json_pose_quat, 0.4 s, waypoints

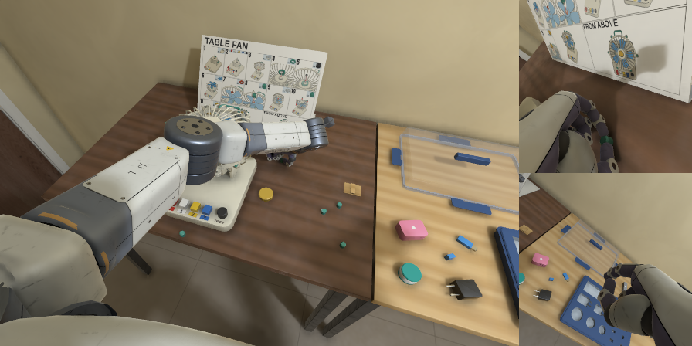R 279 -451 425, 0 0 -100, 100 0 0, 0, tips 33 78 94, 29 110 121, 5 41 64, -10 38 59, -22 37 54. L 687 117 2, 0 0 -100, -50 -86 0, 2, tips 17 -34 106, 20 -57 108, 7 -45 63, -10 -42 56, -22 -41 51. Base. Head 17 50. Camera 123 22 630, 61 18 -77, 29 -96 0
{"right": {"position": [0.279, -0.451, 0.425], "rotation": [0.002, 0.708, 0.706, -0.001], "gripper": 0.000, "thumb": [0.033, 0.078, 0.094], "index": [0.029, 0.110, 0.121], "middle": [0.005, 0.041, 0.064], "ring": [-0.010, 0.038, 0.059], "little": [-0.022, 0.037, 0.054]}, "left": {"position": [0.687, 0.117, 0.002], "rotation": [0.001, 0.965, -0.262, 0.001], "gripper": 0.002, "thumb": [0.017, -0.034, 0.106], "index": [0.020, -0.057, 0.108], "middle": [0.007, -0.045, 0.063], "ring": [-0.010, -0.042, 0.056], "little": [-0.022, -0.041, 0.051]}, "base": [0.000, 0.000, 0.000], "head": [0.293, 0.881]}

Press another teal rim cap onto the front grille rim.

{"right": {"rotation": [0.002, 0.708, 0.706, -0.002]}, "left": {"position": [0.715, 0.143, 0.059], "rotation": [0.001, 0.925, -0.380, 0.001], "gripper": 0.000, "thumb": [0.018, -0.041, 0.103], "index": [0.020, -0.049, 0.103], "middle": [0.007, -0.044, 0.063], "ring": [-0.010, -0.043, 0.056], "little": [-0.021, -0.042, 0.051]}}
